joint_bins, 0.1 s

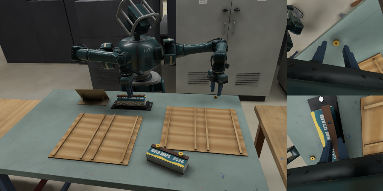R joints 115 21 -101 90 -66 86 -12, 459 -40 85, 1 5 -100, 98 -19 0, 15. L joints 130 78 -122 99 -81 96 -42, 408 445 40, 1 -1 -100, 88 48 0, 42. Torso joints 251. Base. Camera 1509 87 696, -86 -4 -51, -1 100 -7

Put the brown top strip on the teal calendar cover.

127 128 128 127 127 127 127 21 128 128 128 128 128 128 128 98 128 128 128 128
